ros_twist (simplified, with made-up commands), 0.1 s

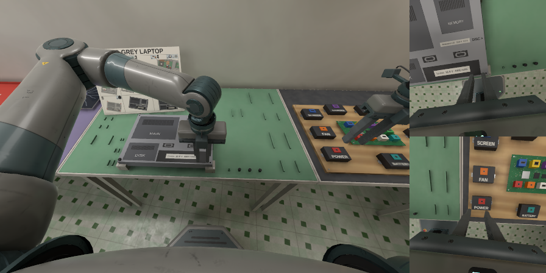R 454 -507 138, 0 0 -100, -10 -100 0, 40. L 397 15 86, -1 1 -100, -1 -100 -1, 22. Base. Camera 130 0 545, 62 2 -78, 3 -100 0

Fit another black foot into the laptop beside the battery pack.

right_twist: {linear: {x: 0.000, y: 0.000, z: 0.000}, angular: {x: 0.00, y: 0.00, z: 0.00}}
right_gripper: {position: 0.040}
left_twist: {linear: {x: -0.003, y: -0.258, z: -0.005}, angular: {x: 0.01, y: -0.03, z: 0.01}}
left_gripper: {position: 0.022}
cmd_vel: {linear: {x: 0.000, y: 0.000}, angular: {z: 0.00}}
